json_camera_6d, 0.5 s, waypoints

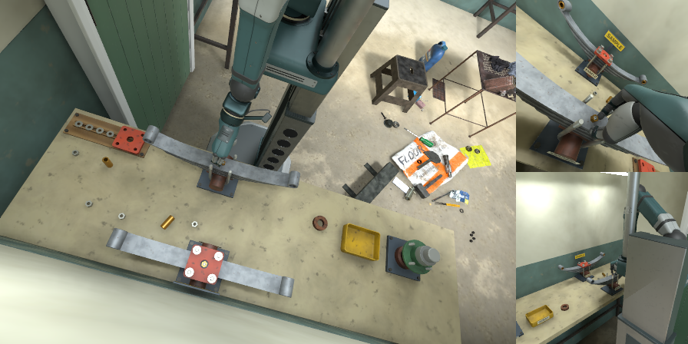R -110 -43 797, -21 37 91, -41 81 -42, 8, tips 16 32 124, 15 66 126, 6 43 74. Base. Camera 866, 21 -36 -91
{"arm": {"position": [-0.110, -0.043, 0.797], "rotation": [0.888, 0.460, 0.018, -0.410, 0.809, -0.420], "gripper": 0.008, "thumb": [0.016, 0.032, 0.124], "index": [0.015, 0.066, 0.126], "middle": [0.006, 0.043, 0.074]}, "base": [0.000, 0.000, 0.000]}

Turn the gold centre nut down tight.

{"arm": {"position": [-0.115, -0.036, 0.793], "rotation": [0.888, 0.460, 0.017, -0.411, 0.810, -0.418], "gripper": 0.005, "thumb": [0.016, 0.032, 0.124], "index": [0.015, 0.060, 0.126], "middle": [0.006, 0.044, 0.074]}, "base": [0.000, 0.000, 0.000]}
